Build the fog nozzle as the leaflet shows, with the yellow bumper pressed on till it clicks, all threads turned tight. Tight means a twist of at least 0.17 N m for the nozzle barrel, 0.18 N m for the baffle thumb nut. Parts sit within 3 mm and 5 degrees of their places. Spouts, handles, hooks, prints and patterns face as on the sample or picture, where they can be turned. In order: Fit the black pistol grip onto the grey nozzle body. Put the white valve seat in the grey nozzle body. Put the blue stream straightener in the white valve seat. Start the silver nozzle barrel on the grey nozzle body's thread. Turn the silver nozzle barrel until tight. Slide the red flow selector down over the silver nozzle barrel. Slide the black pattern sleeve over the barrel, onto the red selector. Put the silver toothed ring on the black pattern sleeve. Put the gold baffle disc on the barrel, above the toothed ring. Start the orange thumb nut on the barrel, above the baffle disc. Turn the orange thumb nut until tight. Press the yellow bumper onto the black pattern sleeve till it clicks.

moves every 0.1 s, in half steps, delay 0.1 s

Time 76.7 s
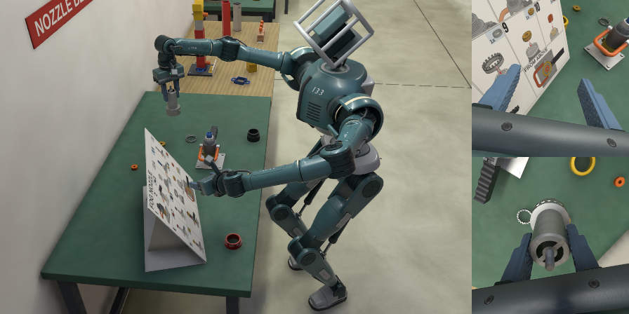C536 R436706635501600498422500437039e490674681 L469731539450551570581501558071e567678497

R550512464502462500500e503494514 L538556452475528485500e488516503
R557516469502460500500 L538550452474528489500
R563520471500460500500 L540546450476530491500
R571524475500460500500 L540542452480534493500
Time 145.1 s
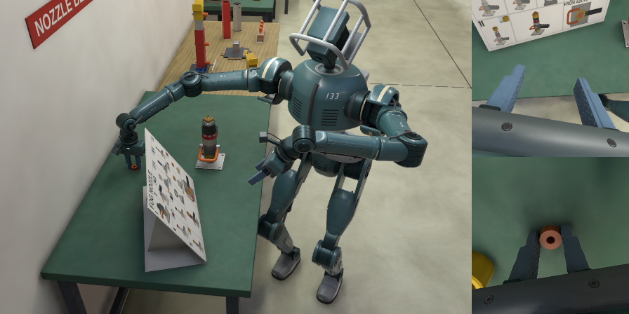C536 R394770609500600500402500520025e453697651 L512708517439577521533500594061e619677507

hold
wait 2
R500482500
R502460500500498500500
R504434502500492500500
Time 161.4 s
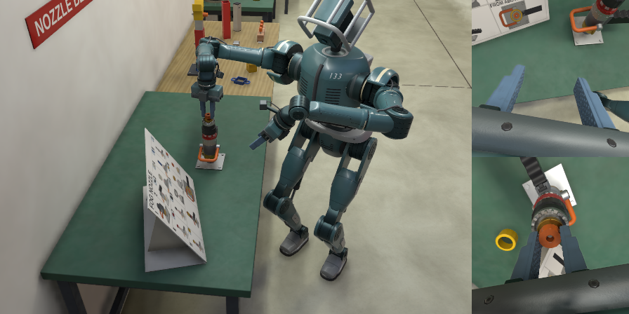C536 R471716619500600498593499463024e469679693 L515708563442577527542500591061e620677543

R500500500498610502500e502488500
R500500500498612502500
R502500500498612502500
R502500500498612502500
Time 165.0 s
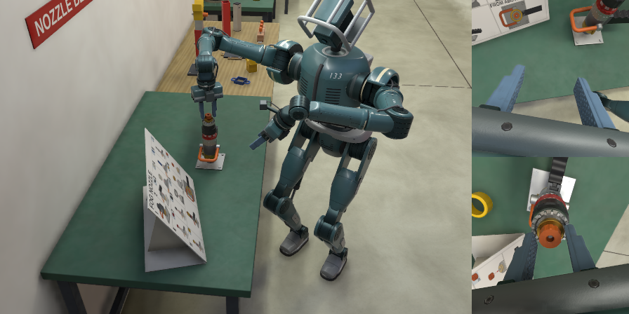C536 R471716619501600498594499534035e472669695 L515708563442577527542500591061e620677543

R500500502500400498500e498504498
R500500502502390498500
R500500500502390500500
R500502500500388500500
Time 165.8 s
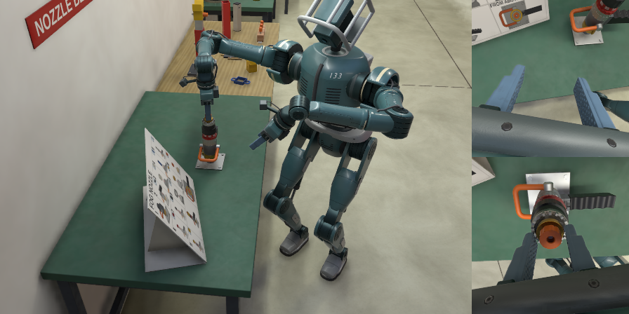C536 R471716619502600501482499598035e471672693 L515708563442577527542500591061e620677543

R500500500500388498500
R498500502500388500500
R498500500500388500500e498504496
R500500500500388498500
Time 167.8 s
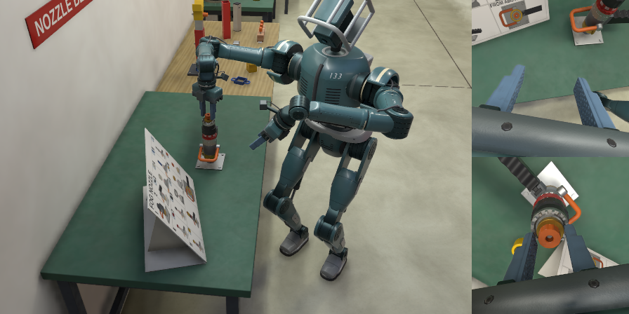C536 R471716619499600498587499450035e470678693 L515708563442577527542500591061e620677543

R500500500500486500500
hold
hold
R500500500500500500465
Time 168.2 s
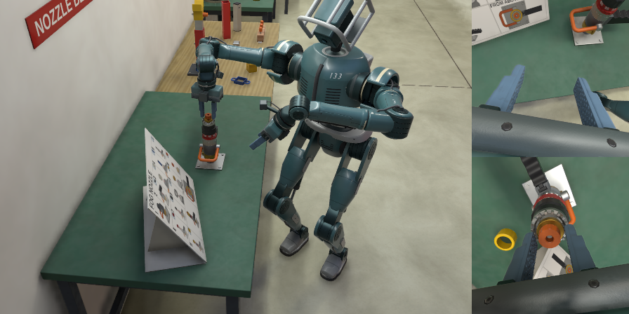C536 R471716619500600498595499469035e469679693 L515707563441577527542500591061e620677543

hold
hold
hold
hold
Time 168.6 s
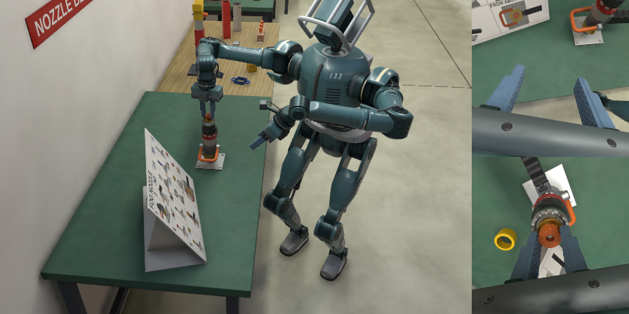C536 R471716619500600498595500469025e469679693 L515708563442577527542500591061e620677543

hold
R500500500500524500500
R500500500500568500500
R500500500498600502500
R500500500498610502500e502490502
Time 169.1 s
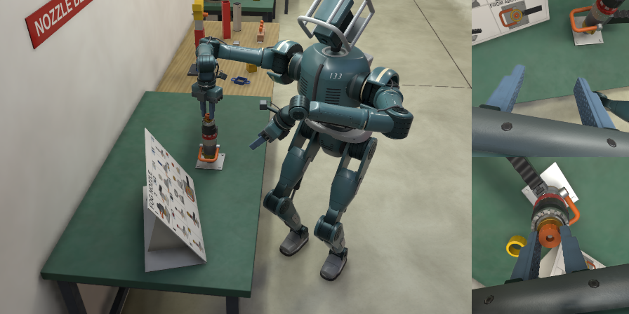C536 R471716619499600498581499442025e469679693 L515708563442577527542500591061e620677543

R502500500498610502500
R502500500498614502500
R502500500498614502500
R502500498498612500500e502490496
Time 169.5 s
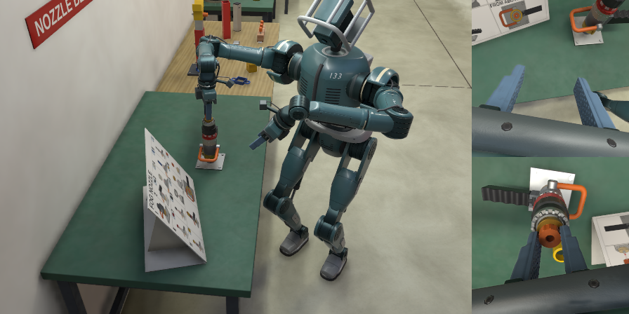C536 R470716619497600499514500401025e470677693 L514708563442577527542500591061e620677543

R502500498498610500500
R502500498498612502500
R502500498498612502500
R502500498498612502500
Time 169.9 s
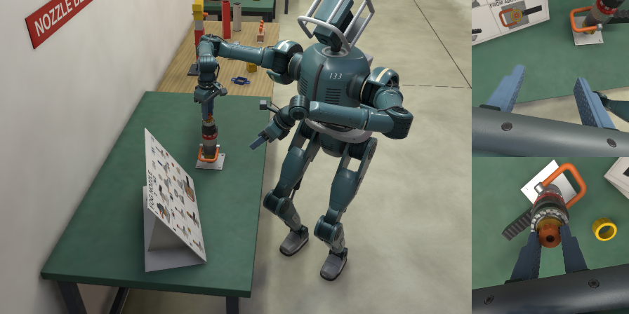C536 R471716620498600502439500421025e470676692 L515708563442577527542500591061e620677543

R502500496498612502500e502490500
R502500496498612504500
R500500496498612504500
R500500496498610504500
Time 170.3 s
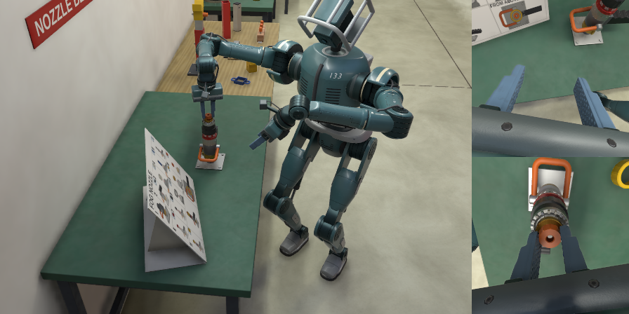C536 R471716620500600503401500489025e470674692 L515707563442577527542500591061e620677543

R500500496498612504500e502490502
R500500496498612504500
R498500496498612504500
R498500496500612504500
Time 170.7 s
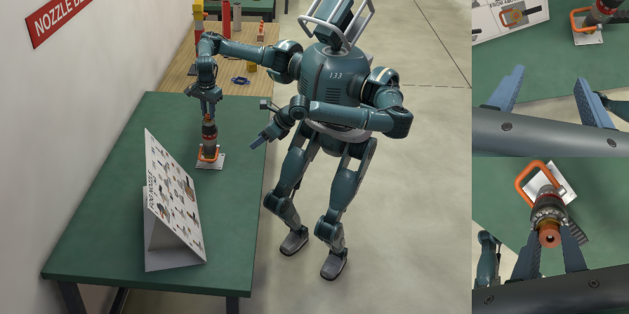C536 R471716620502600502422500563025e471673692 L515707563442577527542500591061e620676543

R498500496500614504500e504488504
R498500498500614504500
R498500498500612504500
R498500498500610502500
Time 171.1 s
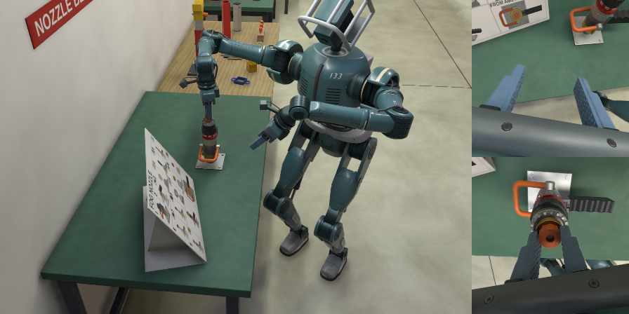C536 R471716619503600501492500600024e471671693 L515708563441577527541500591061e621677543

R498500498500612502500
R498500498500612502500e504488506
R498500500500612502500
R498500500498612502500
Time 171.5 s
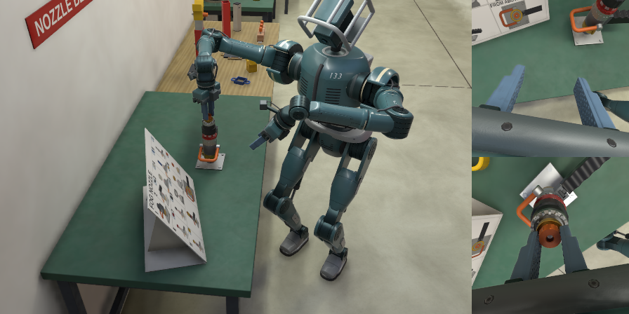C536 R471716619503600499566499575024e471670694 L515707563441577527541500591061e620677543

R498500500498588502500
R498500500500546502500
hold
hold
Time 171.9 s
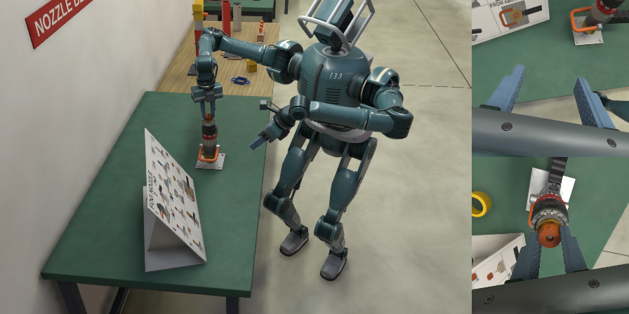C536 R471716619502600498594499534024e472669695 L515707563441577527542500591061e620677543

R500500502500500502511
hold
hold
hold
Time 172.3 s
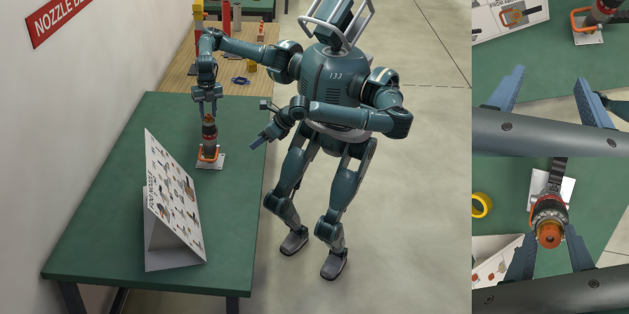C536 R471716619501600498594499534035e472669695 L515708563442577527542500591061e620677543

R500500498500492500500
R500500498500454500500
R500500500502414498500
R500500502502392498500e498504494
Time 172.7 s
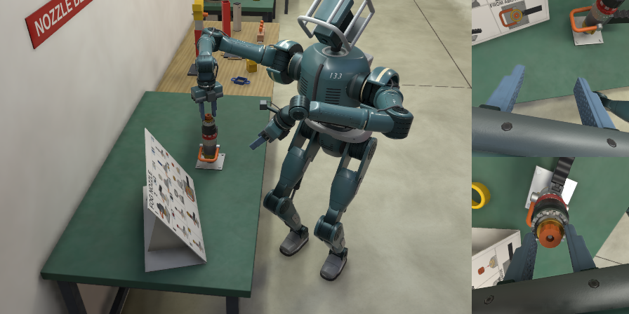C536 R471716619502600498585500553035e472669695 L515708563442577527542500591061e620677543

R500500500500388498500
R500500500500390500500
R500502500500390500500
R500500500500388500500e500500496
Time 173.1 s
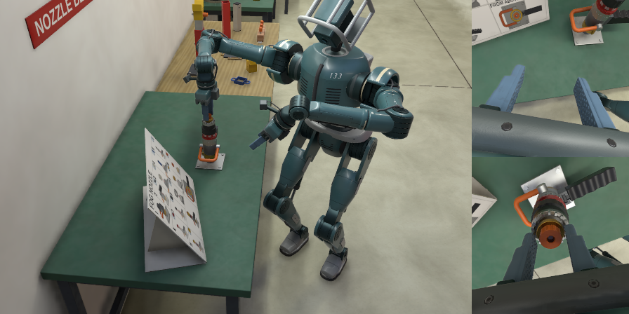C536 R471716619502600500522500597035e471671694 L515708563442577527542500591061e620676543

R500500502502386498500
R500498500502388498500
R500502500502388498500
R498500500500388498500
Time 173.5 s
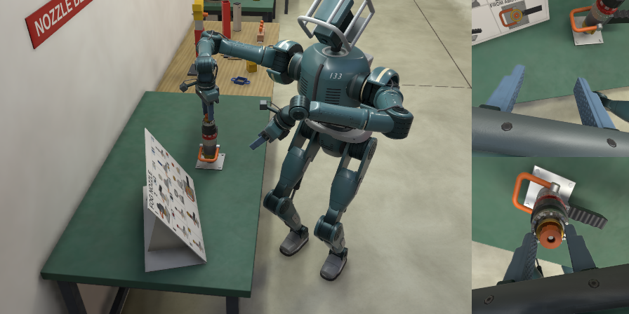C536 R471716619502600502445499583035e471672693 L515708563442577527542500591061e620677543

R498500502500388498500
R500500500500388500500e500500502
R500500500500388500500
R500500500500388498500
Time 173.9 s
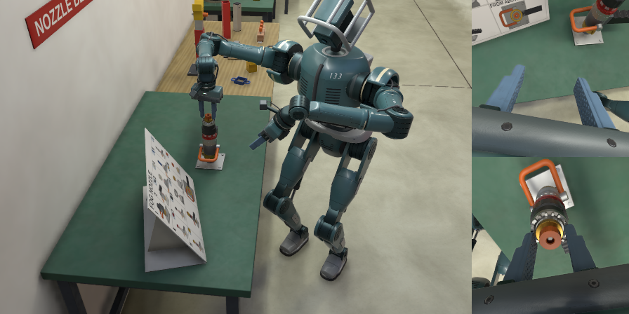C536 R471717619500600502402499518035e470673692 L515707563442577527542500591061e620677543

R500500500502388498500
R500500500502388498500
R500500498500388498500
R498500500500388498500e500502506
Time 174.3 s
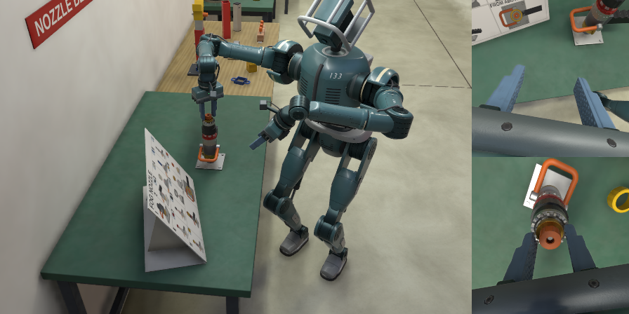C536 R471716619498600502418500442035e470675692 L515708563442577527542500591061e620677543

R498500500500388500500
R500500500502386500500
R502500498502386498500
R500500498502388498500
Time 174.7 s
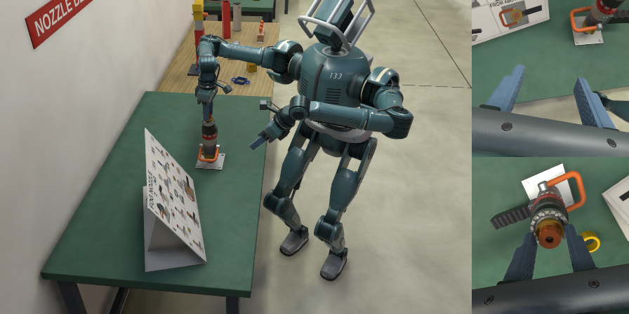C536 R471717619497600500485500401035e470676693 L515708563442577527542500591061e620677543

R500500500500388498500
R500500500500390498500e500502504
R500500500500388500500
R500500498500388500500
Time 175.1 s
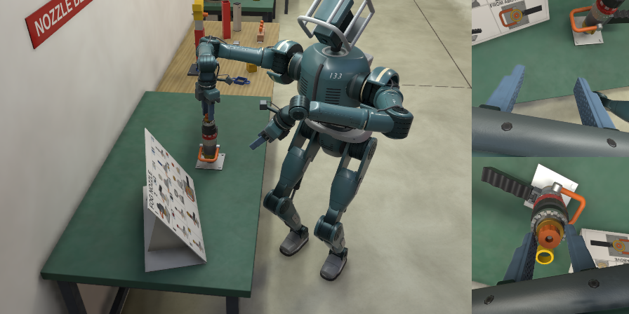C536 R471716619499600498560499420035e470678693 L515708563442577527542500591061e620677543

R502500500502396498500
R500500500502432500500
R500500500500472500500
hold
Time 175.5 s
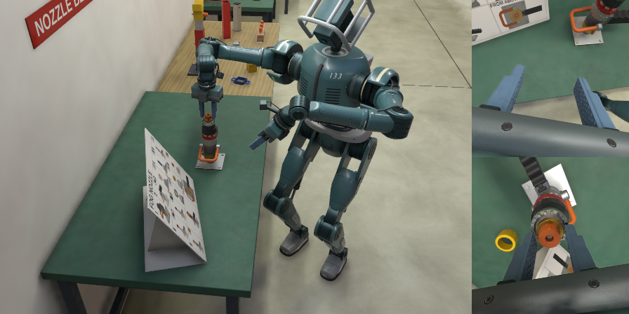C536 R471716619500600498595500469035e469679693 L515708563442577527542500591061e620677543

hold
R500500500500500500464
hold
hold
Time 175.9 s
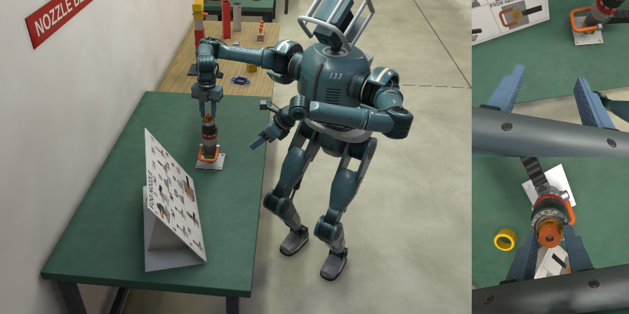C536 R471716619500600497595499469028e469679693 L515708563442577527542500591061e620677543

hold
R500500500500508500500
R500500500500544500500
R500500500500586500500e502490500
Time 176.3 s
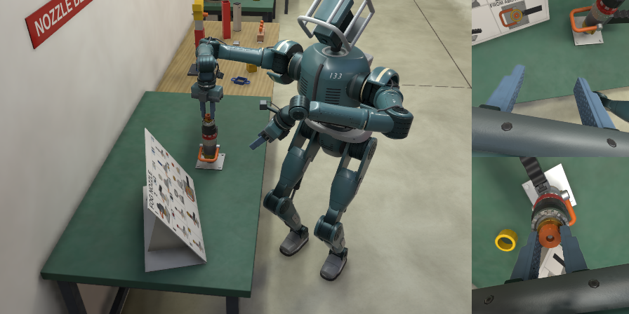C536 R471716619500600497593499465025e469679693 L515708563442577527542500591061e620677543

R500500500500608502500
R500500500500612502500
R500500500500612502500
R502500500500612502500e502488498
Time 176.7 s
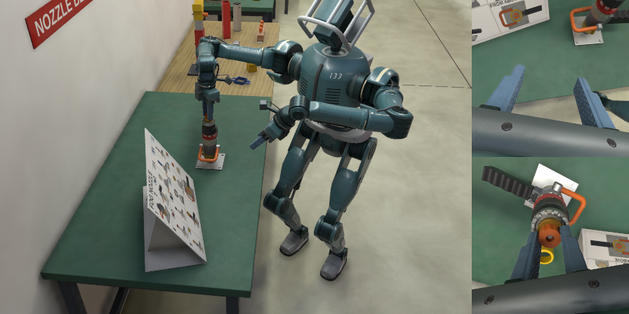C536 R471716619499600499544499410025e470678693 L514708563442577527542500591061e620677543

R502500500500614502500
R502500498498612502500
R502500498498612502500
R502500498498612502500
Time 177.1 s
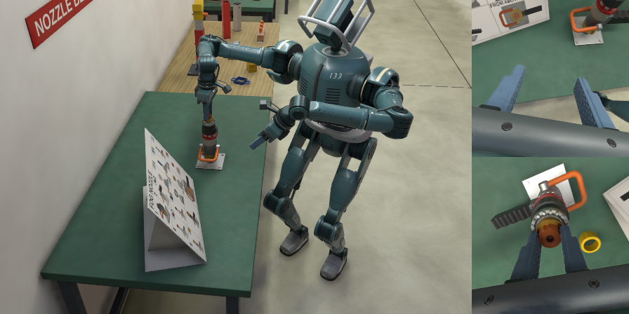C536 R471717620498600501466500406025e470676693 L514707563442577527542500591061e620676543

R502500498498612502500e502490498
R502500498498610502500
R500500496498612504500
R500500496498614504500
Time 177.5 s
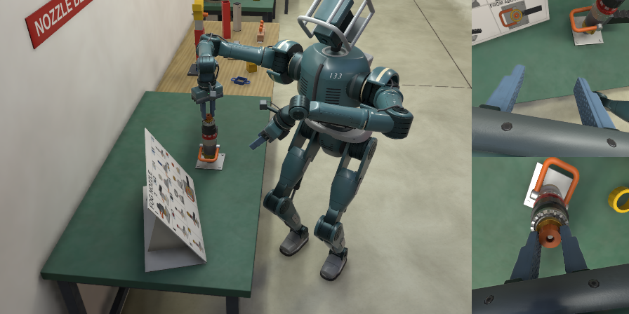C536 R471717620499600502409500459025e470675692 L515707563442577527542500591061e620677543

R500500496498612504500e502490500
R500500496498612504500
R500500496498612504500
R500500496498614504500
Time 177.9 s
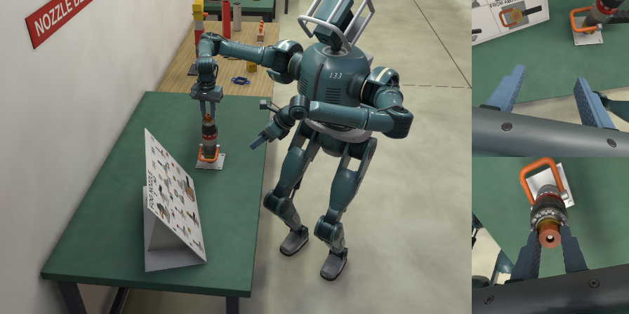C536 R471717620501600503407500537025e470673692 L515707563442577527542500591061e620676543

R498500496498612504500e504488504
R498500498500612504500
R498500498500612504500
R498500498500612502500
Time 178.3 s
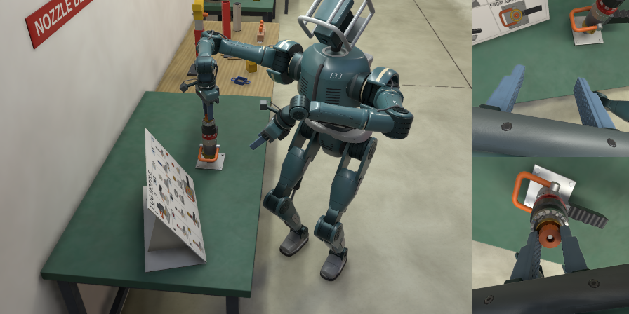C536 R471717620503600501463500593025e471672693 L515708563441577527541500591061e621677543

R498500498500612502500
R498500498500612502500
R498500498500612502500e504488504
R498500498500612504500
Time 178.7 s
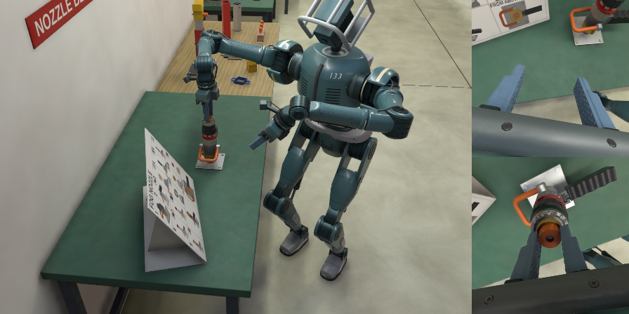C536 R471717619503600499540499591025e471671694 L515707563441577527541500591061e620677543

R498500500500612504500
R498500500500606502500
R498500500498568502500
hold
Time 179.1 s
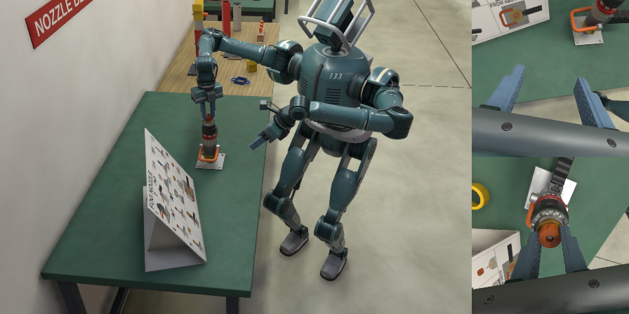C536 R471717619502600498592499539025e472670695 L515708563442577527542500591061e620677543

hold
R500500500500500500500
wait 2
R500500500500500500511
hold
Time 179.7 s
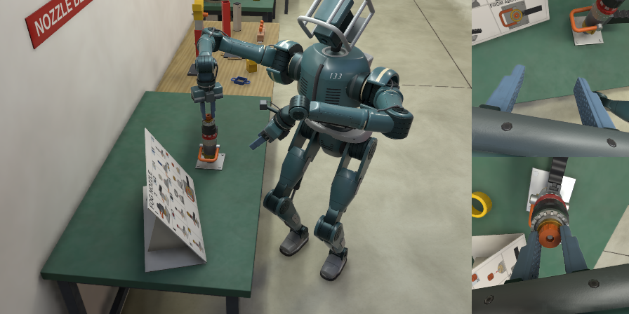C536 R471717619502600498594499534025e472669695 L515708563442577527542500591061e620677543

hold
hold
R500500500500492500500
R500500500500454500500
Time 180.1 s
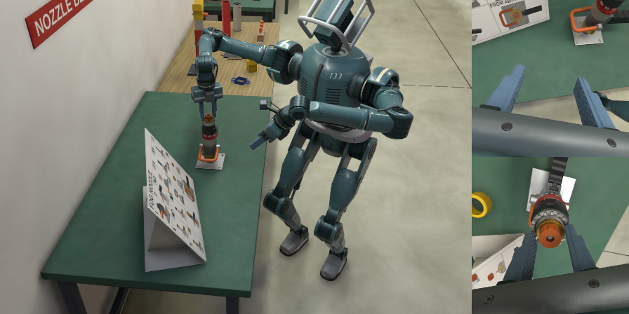C536 R471717619502600498594499535036e472669695 L515708563442577527542500591061e620677543

R500500500500414500500e500498498
R500500500502392500500
R500500500502388498500
R500502502502386498500
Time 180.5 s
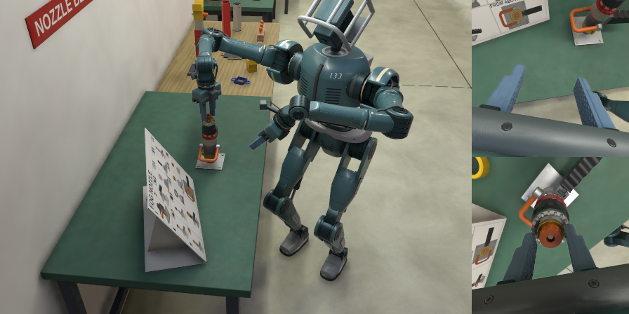C536 R471717619502600499557499582036e472669694 L515707563441577527542500591061e620676543

R500500502500386498500
R500500500500386498500
R500500500500388498500e498506496
R500500500500388500500
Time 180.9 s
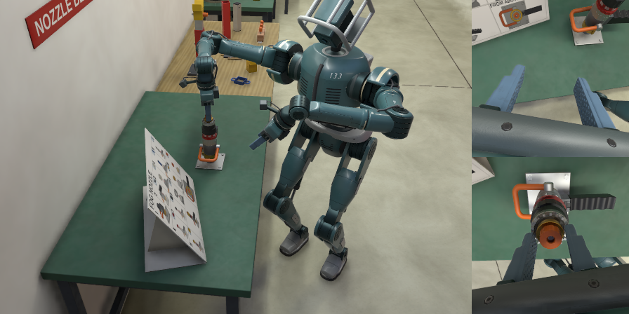C536 R471717619503600501480499598036e471672693 L515708563442577527542500591061e620677543

R500500502500386500500
R500500502502386498500
R498500500502386498500e500500498
R498500498500388498500
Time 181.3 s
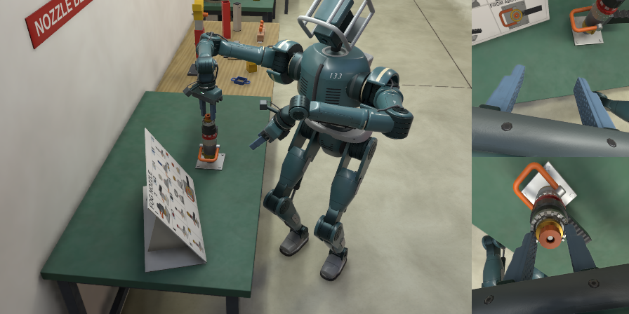C536 R471717620501600503415499553036e470674692 L515708563442577527542500591061e620676543

R500500500500388498500
R500500500500388498500
R500500500500386500500
R500500500500386500500
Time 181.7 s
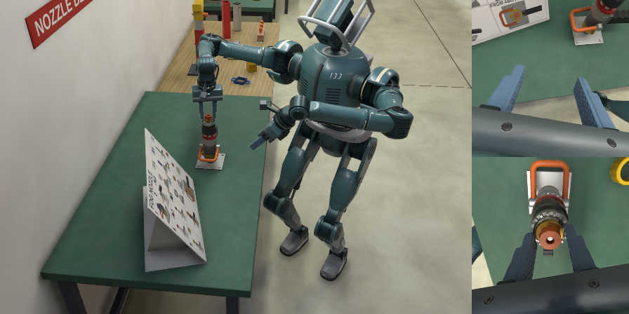C536 R471717619499600502403500476036e470675692 L515708563442577527542500591061e620677543

R500500500502386500500e500502502
R498500498502386498500
R500500498502386498500
R500500500502386498500
